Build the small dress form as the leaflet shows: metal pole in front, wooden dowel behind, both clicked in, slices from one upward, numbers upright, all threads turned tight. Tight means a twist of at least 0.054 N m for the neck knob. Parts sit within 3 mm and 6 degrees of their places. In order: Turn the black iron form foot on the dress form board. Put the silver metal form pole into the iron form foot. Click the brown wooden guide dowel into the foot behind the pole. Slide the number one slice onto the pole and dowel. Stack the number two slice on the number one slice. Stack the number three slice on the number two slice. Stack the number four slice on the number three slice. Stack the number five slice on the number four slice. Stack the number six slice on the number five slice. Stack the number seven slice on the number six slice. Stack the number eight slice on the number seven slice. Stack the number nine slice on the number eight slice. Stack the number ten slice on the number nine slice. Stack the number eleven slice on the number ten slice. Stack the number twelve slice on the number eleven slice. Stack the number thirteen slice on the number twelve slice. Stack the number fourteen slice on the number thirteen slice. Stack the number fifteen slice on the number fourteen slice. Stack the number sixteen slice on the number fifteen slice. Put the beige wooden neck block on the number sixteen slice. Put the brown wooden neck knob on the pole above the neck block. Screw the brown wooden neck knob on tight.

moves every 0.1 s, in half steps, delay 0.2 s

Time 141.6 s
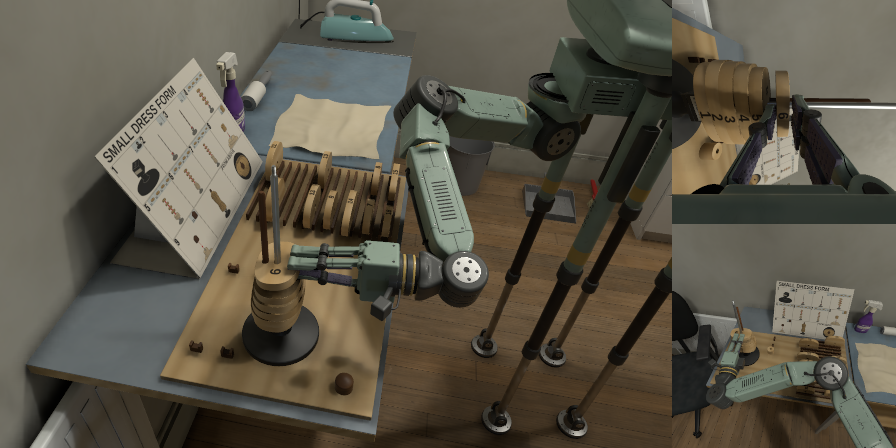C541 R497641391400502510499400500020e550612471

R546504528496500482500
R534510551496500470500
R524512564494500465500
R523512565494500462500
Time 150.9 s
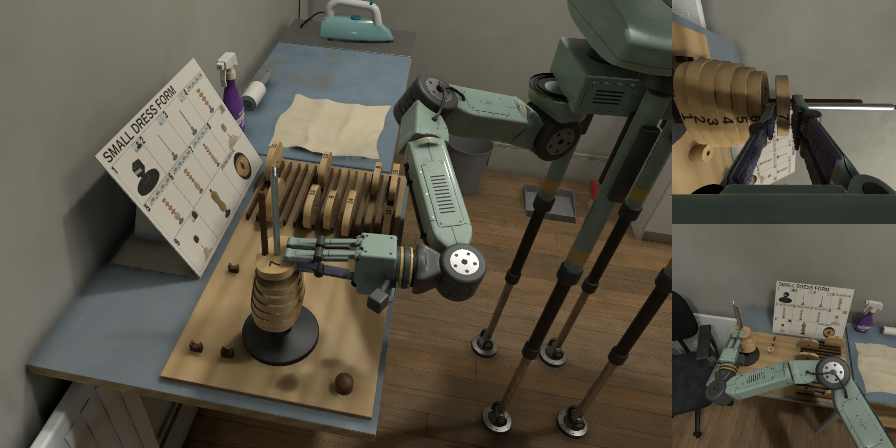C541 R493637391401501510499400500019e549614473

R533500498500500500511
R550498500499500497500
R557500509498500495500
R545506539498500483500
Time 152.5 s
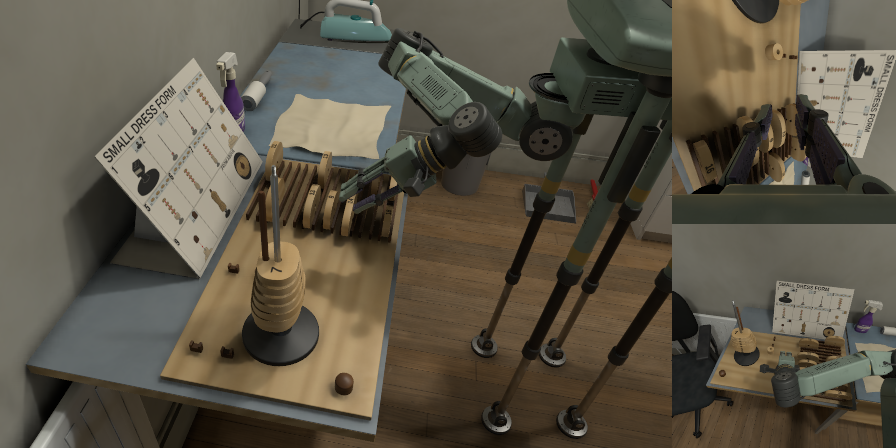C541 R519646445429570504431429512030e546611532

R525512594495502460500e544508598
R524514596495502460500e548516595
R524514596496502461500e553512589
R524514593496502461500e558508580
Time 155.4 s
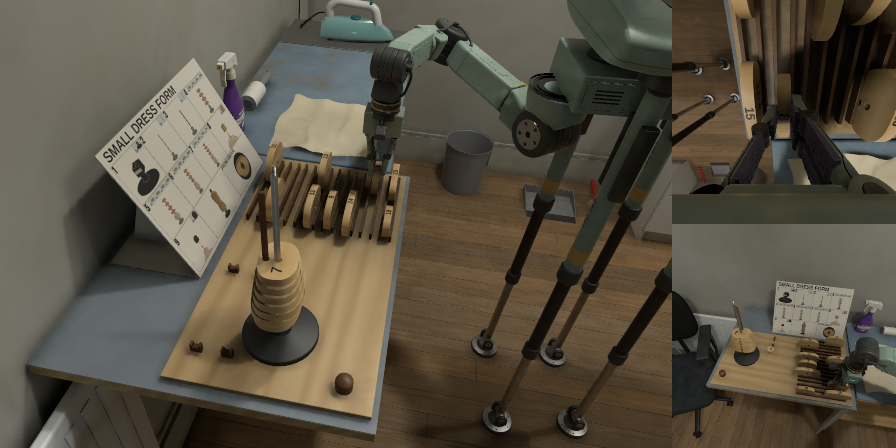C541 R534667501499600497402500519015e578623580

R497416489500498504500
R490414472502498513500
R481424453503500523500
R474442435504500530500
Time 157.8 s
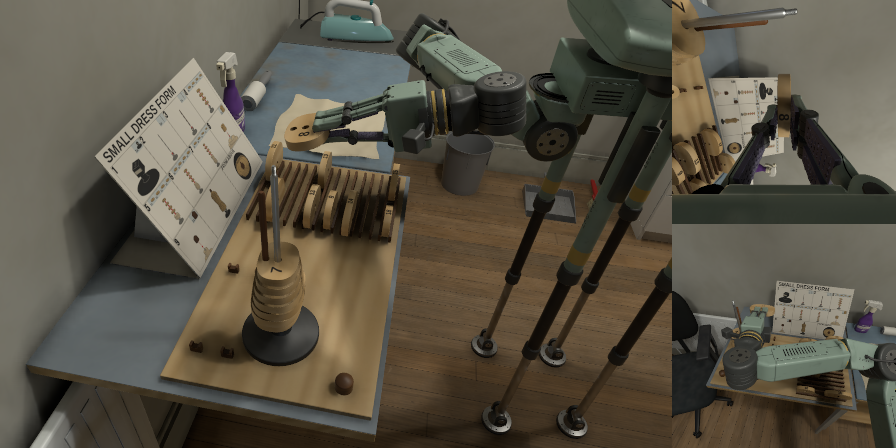C541 R500593411402516510484401503015e551595497

R472480423505498524500
R476498436503498515500
R482512451501498510500
R487518465
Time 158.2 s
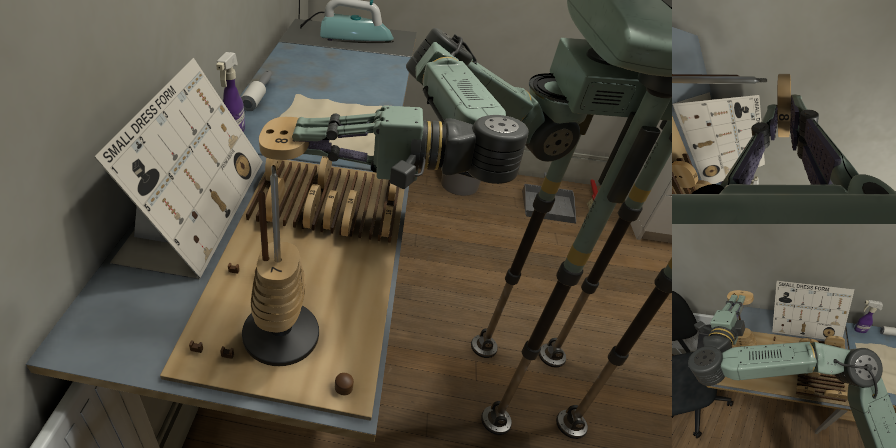C541 R495589396401502510498400501015e555597480

R490516481
hold
R498502499
R500500500
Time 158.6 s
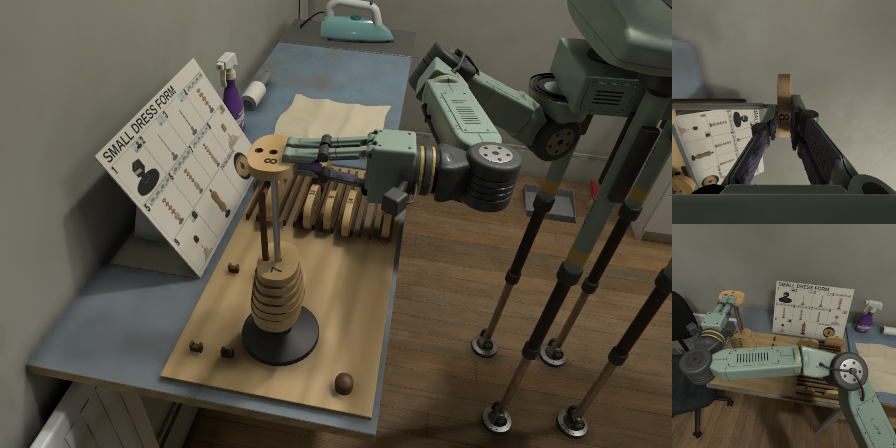C541 R494592391400500510500400500015e555599475

hold
R500506500
R500516500501500498500
R500526500
R498532499
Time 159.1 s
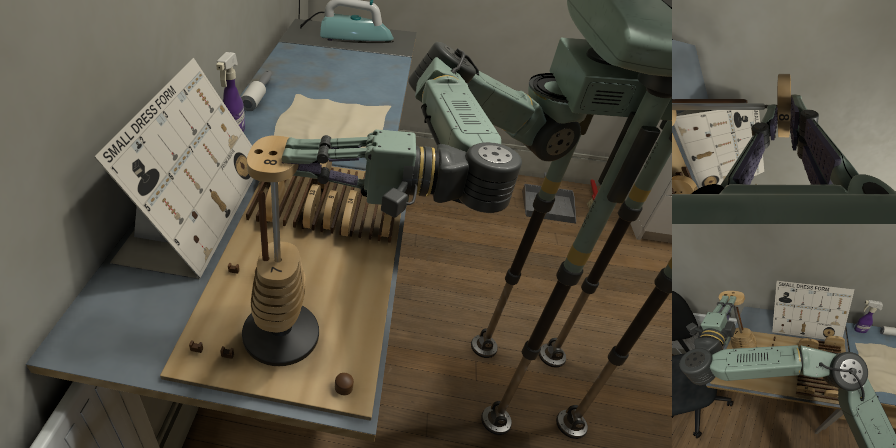C541 R494593391400500510500400500015e555600475

R498540499
R500550500
R500556500
R500560500
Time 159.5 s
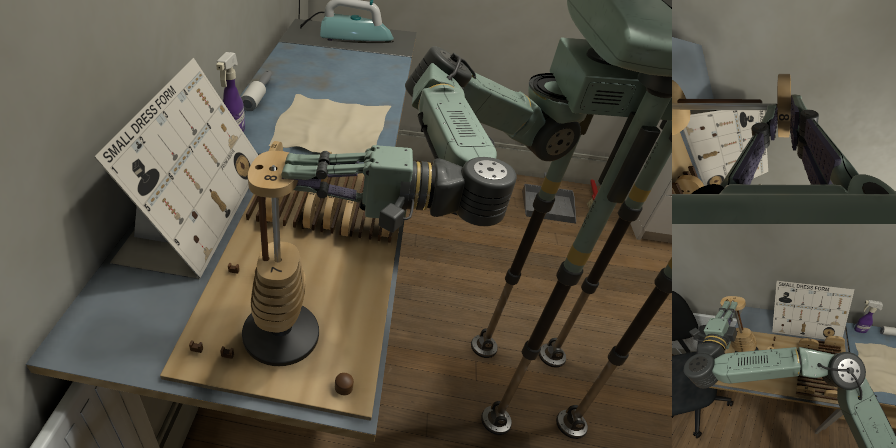C541 R493601391400501510499400500015e553603476

R500570500
R500584500
R498584499
R500576500e496518491
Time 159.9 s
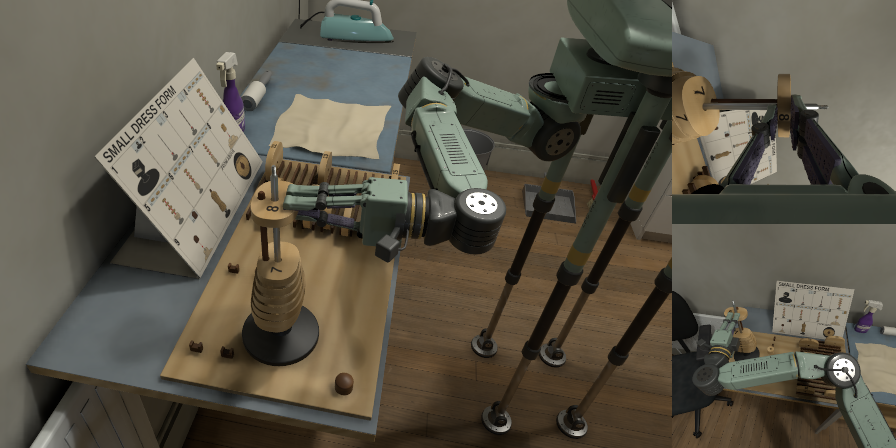C541 R494616391400501510499400500015e550610475

R500558500e500506491
R500542500e501504494
R500526500501500498510e503500495
R500508500501500498506e504494497
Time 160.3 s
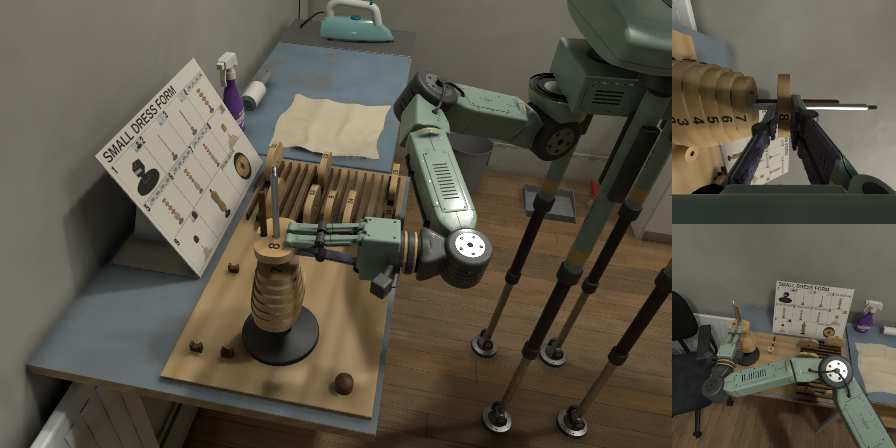C541 R493631391400500510500400500015e549613473

Re500498500
hold
hold
hold
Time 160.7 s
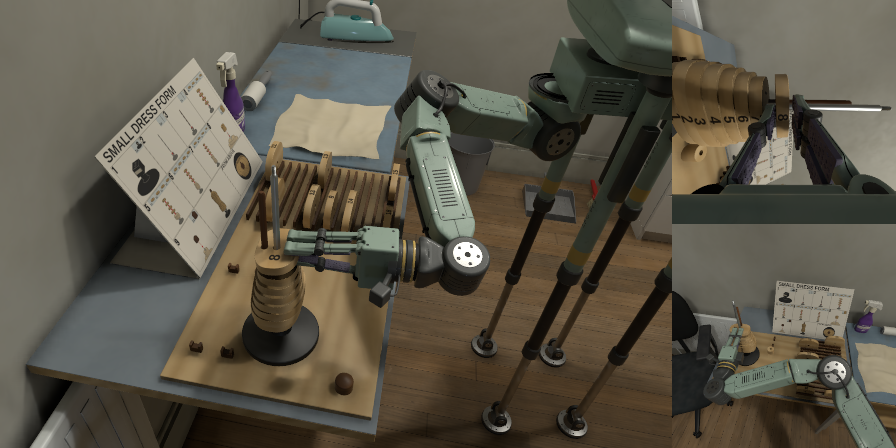C541 R493633391400501510499400499021e549613473

R516500500
R535500499500500500509
R550500500499500497500
R552502509497500494500
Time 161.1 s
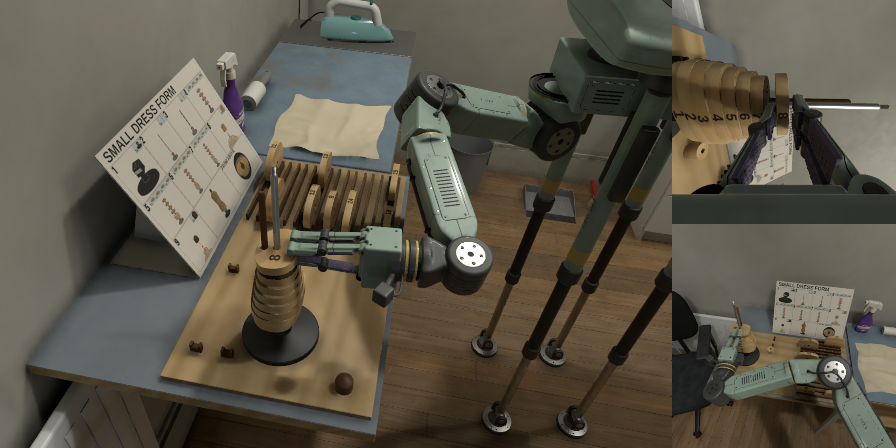C541 R497633391400501510499400500022e550612473

R543508531496500482500
R524512555496500470500
R513516567494502465500
R509518569494502465500
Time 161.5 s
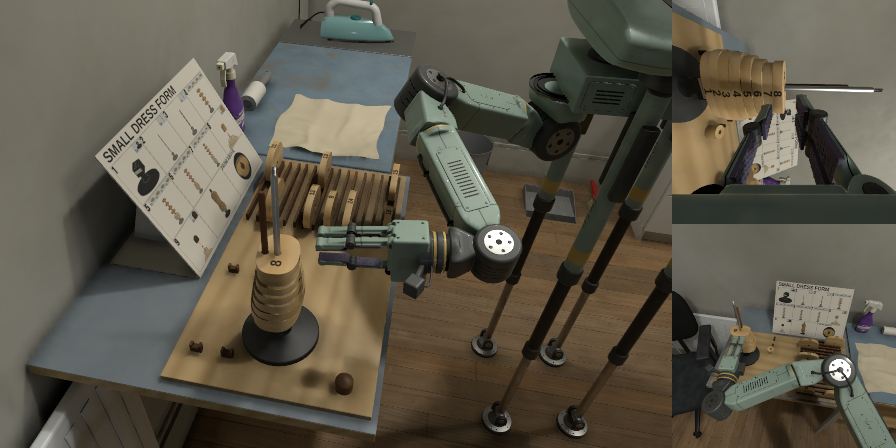C541 R506635397401515508485401502030e548610479

R508518568494500462500
R503516568494500462500
R501518569494502462500
R497518567494502462500
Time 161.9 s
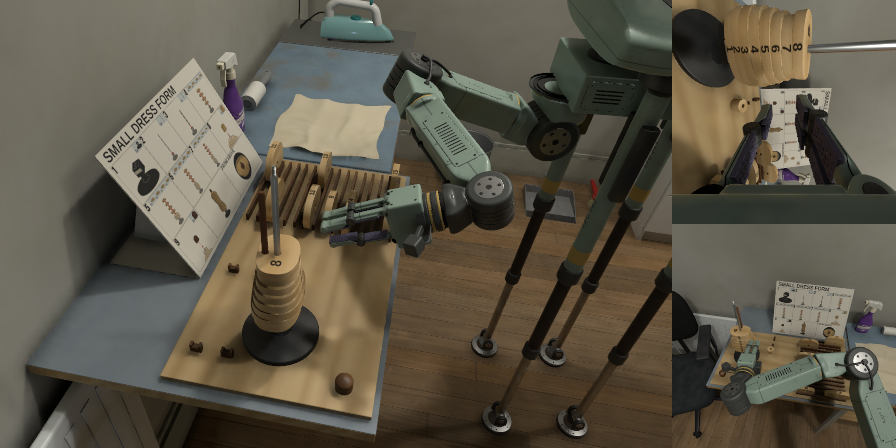C541 R508638413409541507459409507030e544610496

R497518567495502460500
R497518567495502460500e498512574
R495516566495500463500e506500576
R497516567495500463500
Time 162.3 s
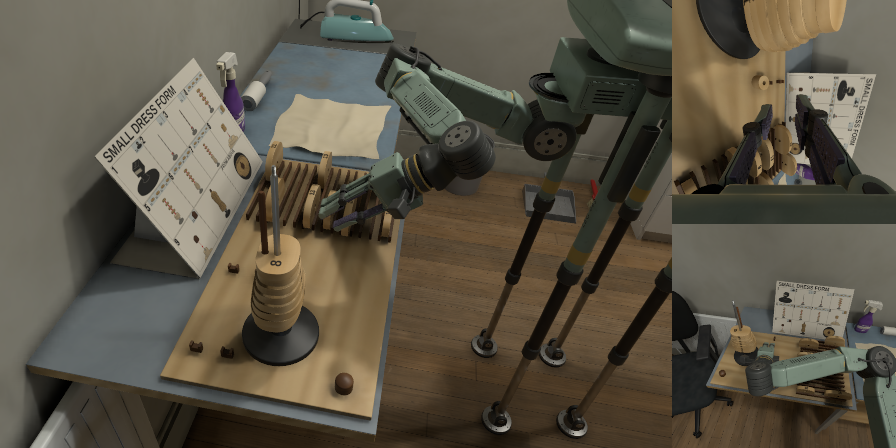C541 R508642427425566505435425511030e542614513

R497516567494502462500e507512566
R495518566495502460500e514500565
R496516564496502461500e513506560
R498514565495502463500e515506556
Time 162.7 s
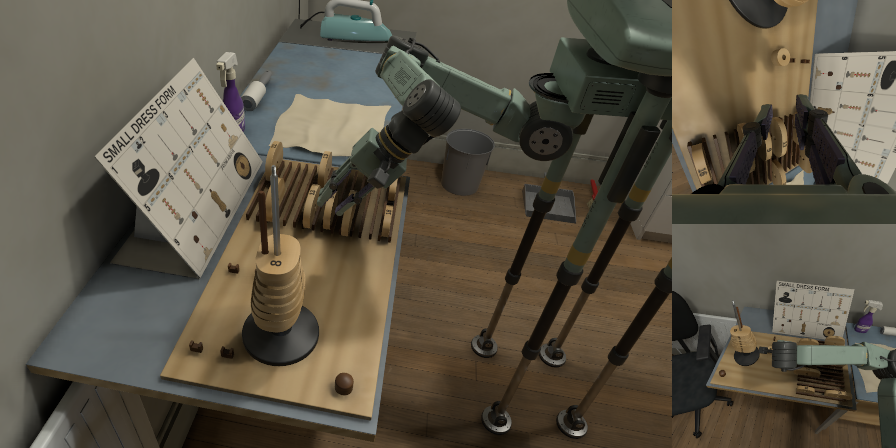C541 R507646442447585502416447514030e544615529

R498516565495502463500e518500554
R497516567496502461500e515508547
R498514565496502461500e517498539
R497518563497502464500e516500537
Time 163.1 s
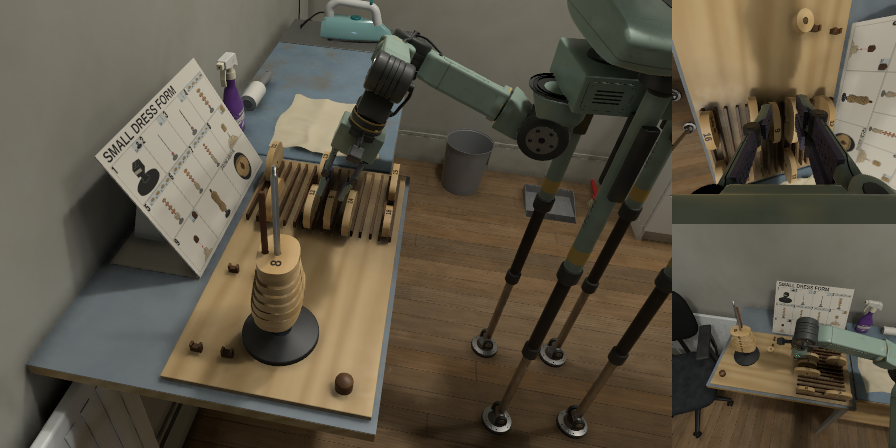C541 R507649457473596499405474517030e548616540

R498530556497502469500e507520529
R498548545498502474500e506520526
R499560527500500484500e509506521
R500558509
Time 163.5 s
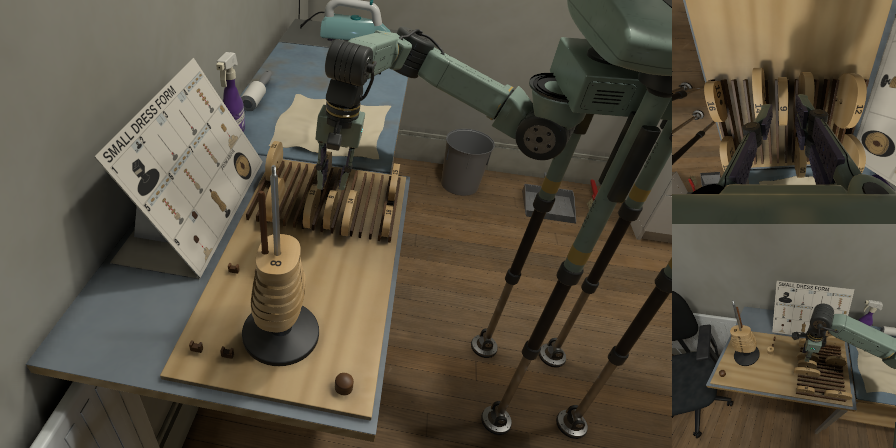C541 R507657469497600497402498519030e550619548

R500550500
R500536500
R500518500
hold
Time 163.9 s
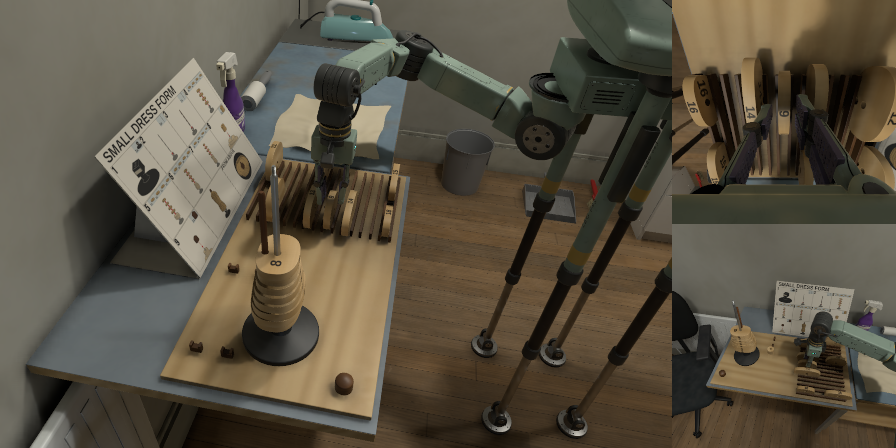C541 R507667470500600497402500518030e550621550

R500500500
hold
R500500500500500500470
hold
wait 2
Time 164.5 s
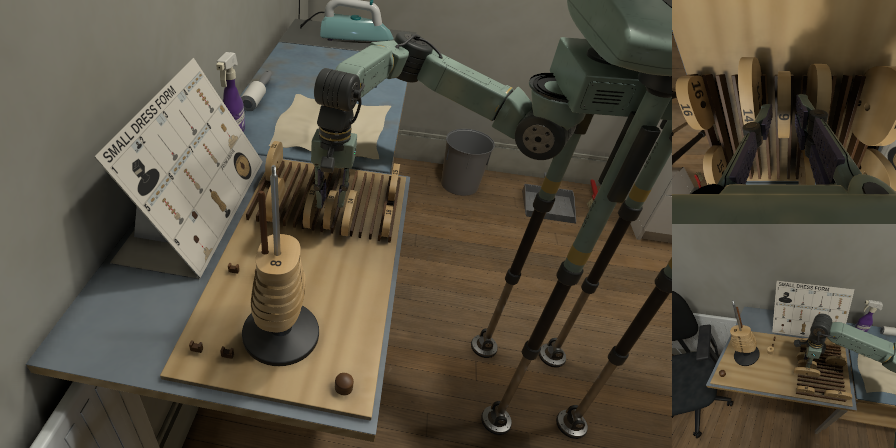C541 R507668470499600497402500518026e550622550

hold
hold
hold
hold
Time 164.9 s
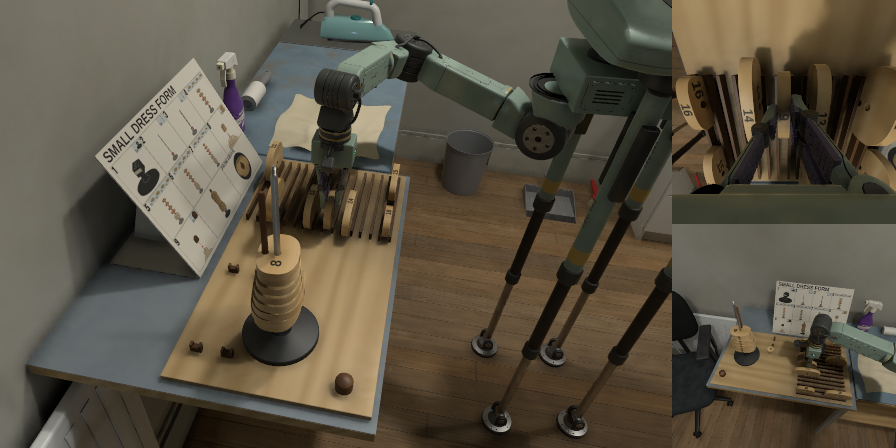C541 R507668470499600497402500518015e550622550

R500496500
R500482500
R500464500
R500436500
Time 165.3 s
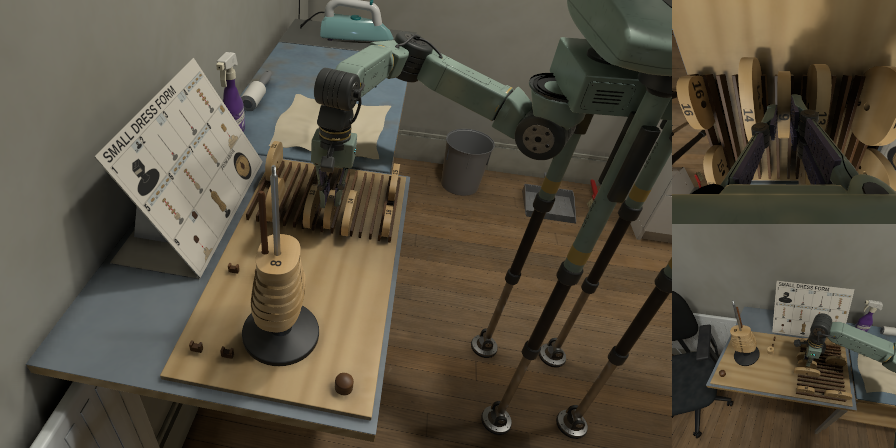C541 R507666470499600497402500518015e551621550

R499412497499500502500
R497406485500500512500
R496412470503500523500
R493424459505498532500
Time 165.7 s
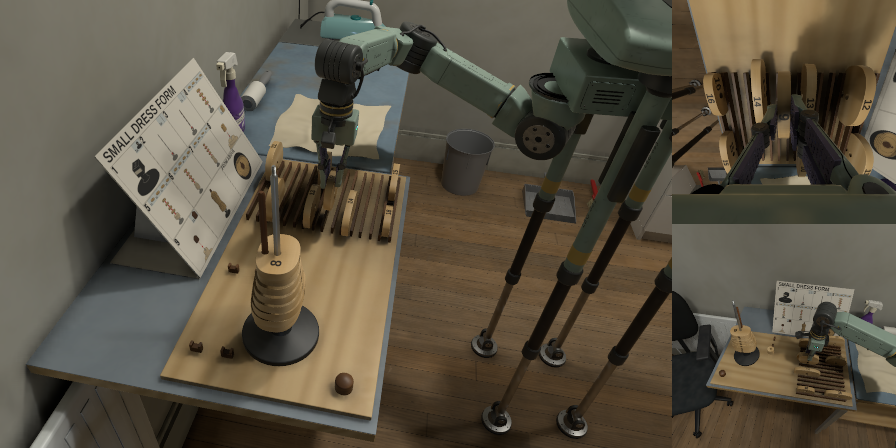C541 R506650469496600496402497518015e552612547

R491434454503498536500
R491442454503498536500e507464472
R490442453505498537500e497482469
R490440451504498539500e497480464
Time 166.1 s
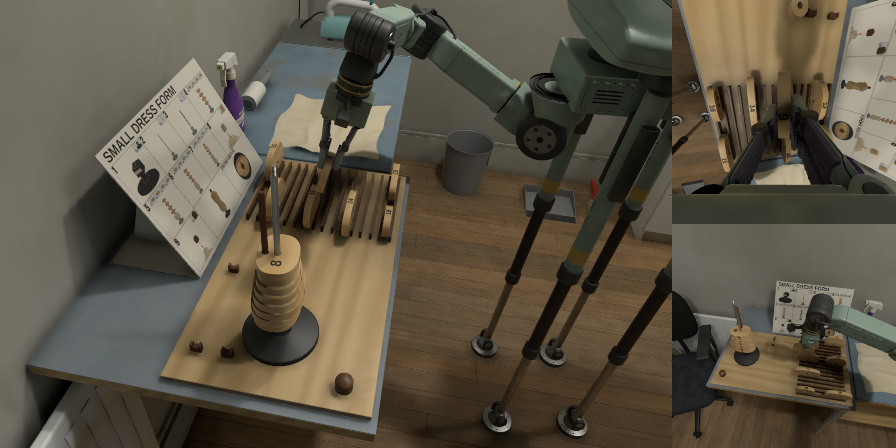C541 R504634459471596499406471517015e554602540

R491442454504498539500e497480464
R493440455505498537500e495486460
R492440452505498537500e491490454
R490440451504500539500e493490455
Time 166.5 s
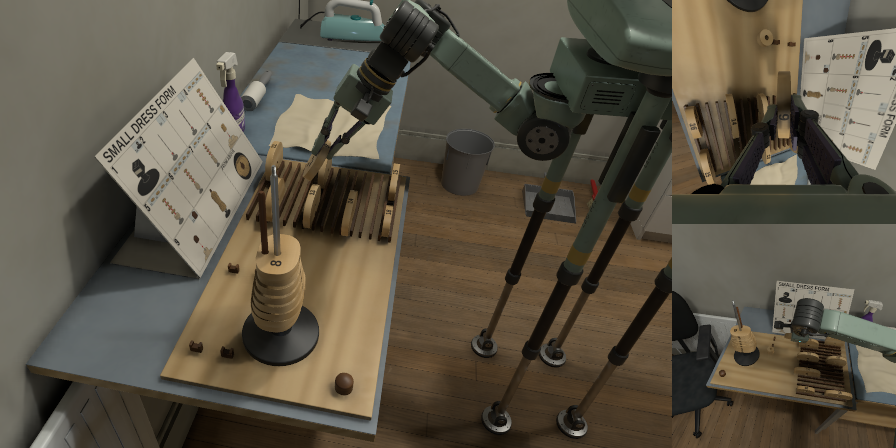C541 R503621449445583502418445514015e553598532

R492442452505500540500e499482456
R492442452506500538500e497488452
R492442452505498537500e497492452
R491444449506498538500e494498449
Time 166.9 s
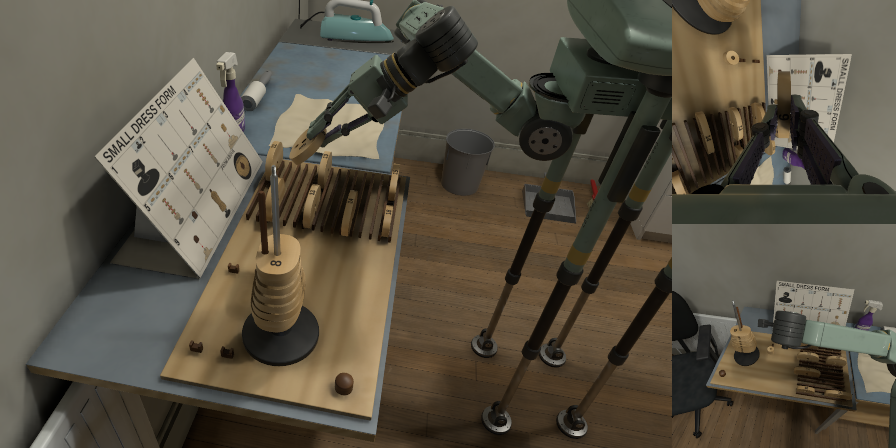C541 R501608438423564505437423511015e552595521

R491444447506500538500e489508441
R491450442505500537500e491510438
R490454435505500540500e503496437
R491460426506500538500e505498434
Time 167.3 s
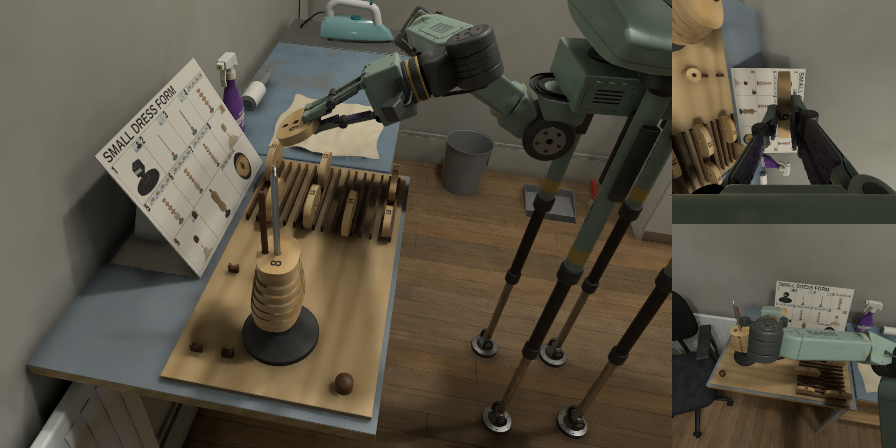C541 R499595426409540507460408507015e550596508

R491466417506500538500e502510423
R489482409507500536500e504514418
R488496406505498532500
R492508420503498523500
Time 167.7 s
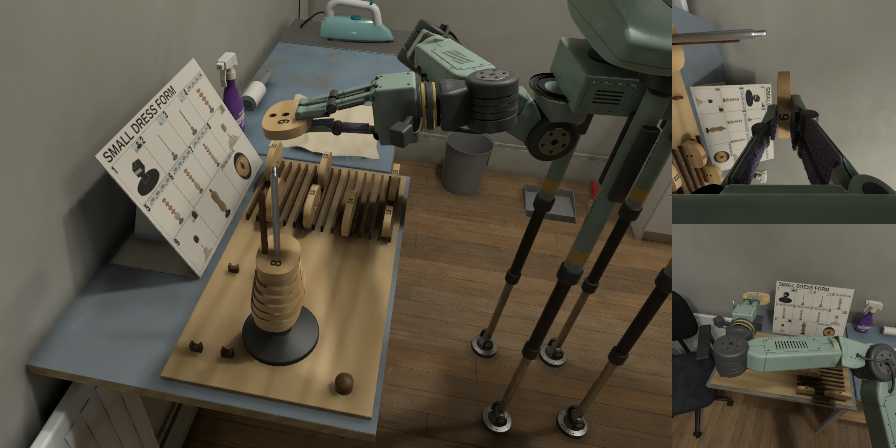C541 R496588408401513510488401502015e551597491

R494516437502498513500
R494522453502498505500
R494522469
R495514484
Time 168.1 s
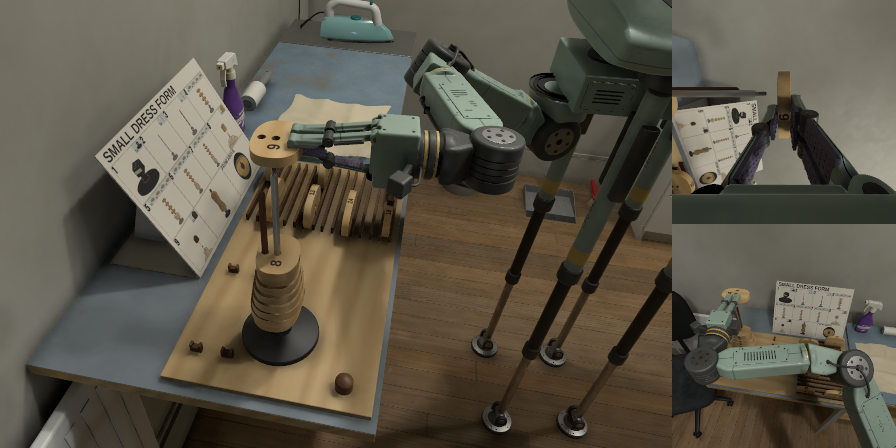C541 R495591393400501509499400500015e554600478

R498504495500500500500
hold
hold
R502512501
R502526501
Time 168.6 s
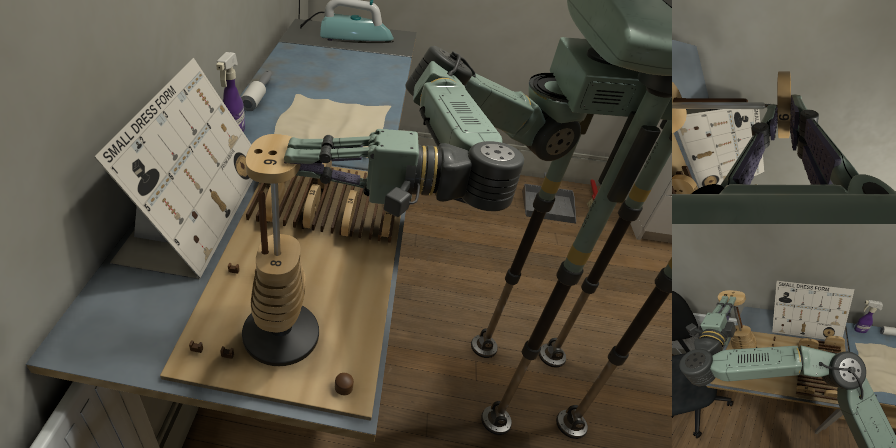C541 R494592391400500509500400500015e554601475

R500536500
R500544500
R500552500
R500560500
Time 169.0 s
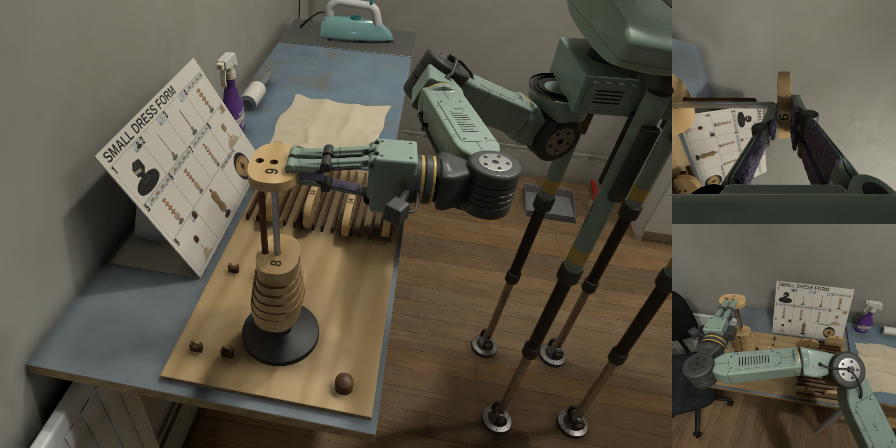C541 R495598391400500509500400500015e552604476

R498572499
R500580500
R500584500e495518493
R500576500e503504490
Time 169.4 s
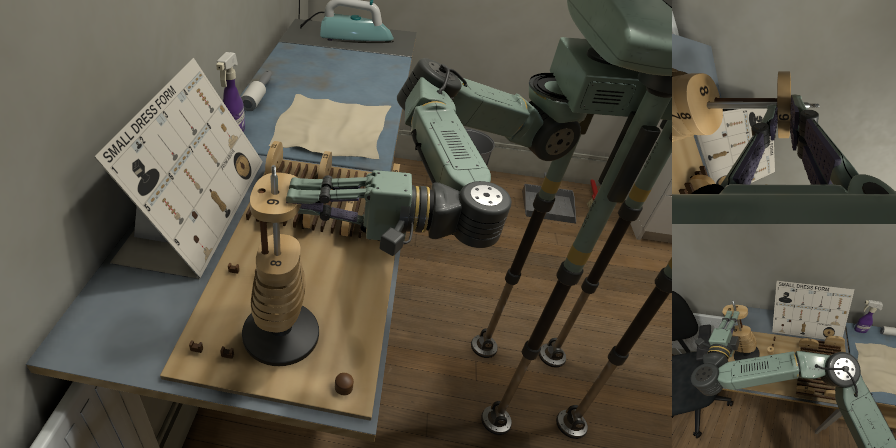C541 R495613391400500509500400500015e549611476

R500556500e505498491
R500540500501500498510e502502492
R500518500500500500505
hold
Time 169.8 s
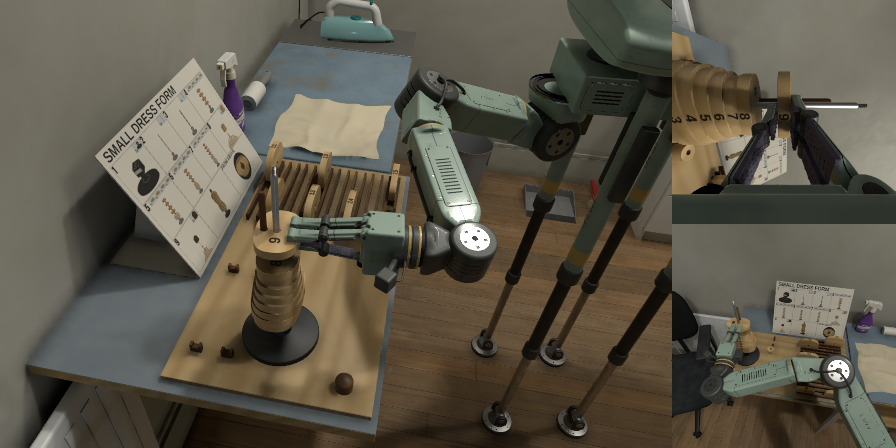C541 R494629391400500509500400500017e550611474

hold
hold
hold
R516500500
R535500499501500498510
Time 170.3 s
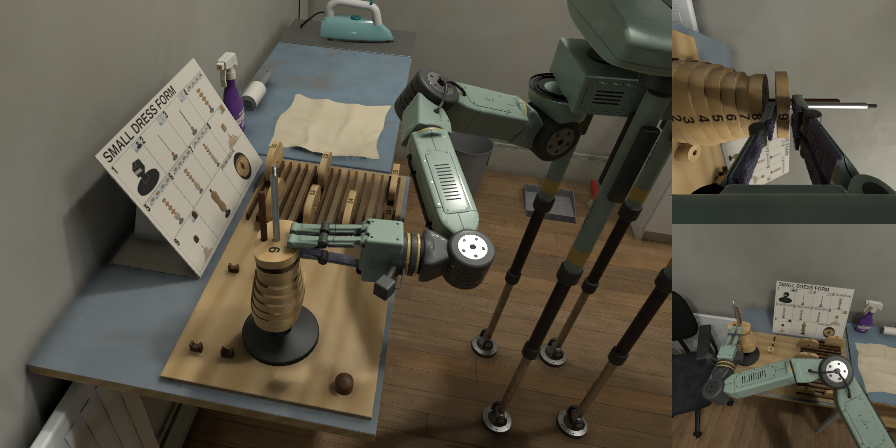C541 R495629391400500509500400500020e550611474

R547500506500500496500
R550502521498502492500
R535510552496500479500
R521516582494500469500
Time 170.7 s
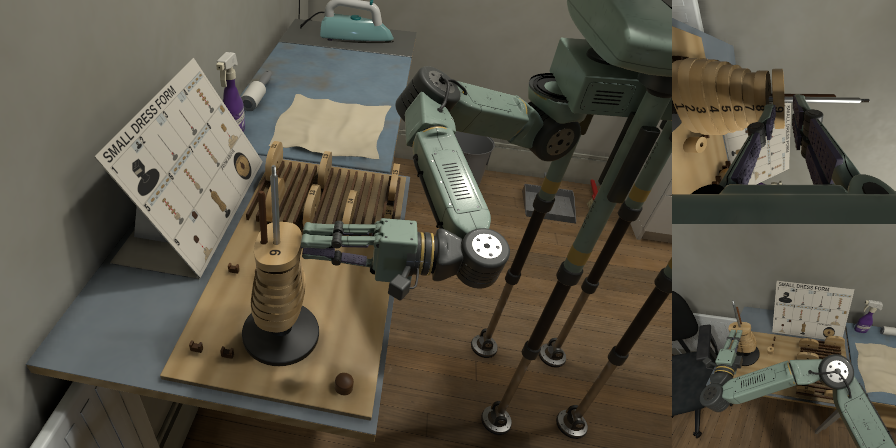C541 R502629392400502509498400500029e550610475

R509518599494500465500
R505520599494500462500
R500522598495502460500
R496522601495502460500
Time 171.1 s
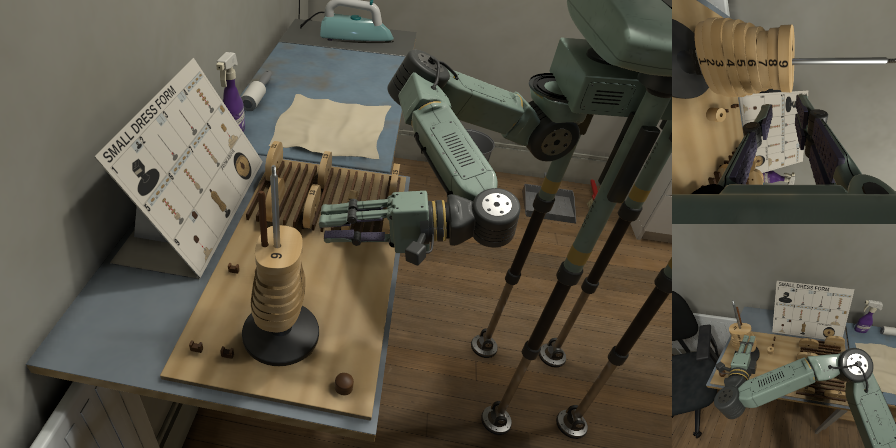C541 R507633410403525507476403504030e545608496

R496520598494502462500e491526607
R496520598494502462500e495534603
R494520602495502460500e510516606
R492518596495502463500e522500604
